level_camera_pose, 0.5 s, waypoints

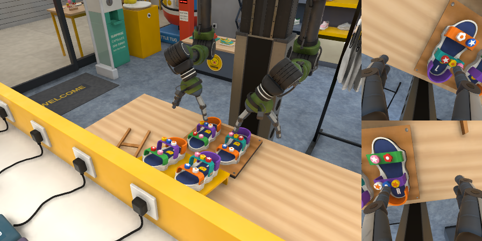R 20 583 901, -5 100 5, -80 -7 60, 126, tips 0 -75 146, 12 74 146, -12 74 147. L 255 582 754, 7 100 -2, -96 7 28, 126, tips 0 75 145, 12 -74 146, -12 -74 146. Base. Camera 691, -2 57 82, 100 3 0
R505646475495600505420493560126t500500500i500500500m500500500 L564645439507600498404507528126t500500500i500500500m500500500 B500500500

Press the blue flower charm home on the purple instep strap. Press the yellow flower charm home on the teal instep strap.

R505654475495600504420493560126m500500499 L566649439507600498403507523126 B501501500
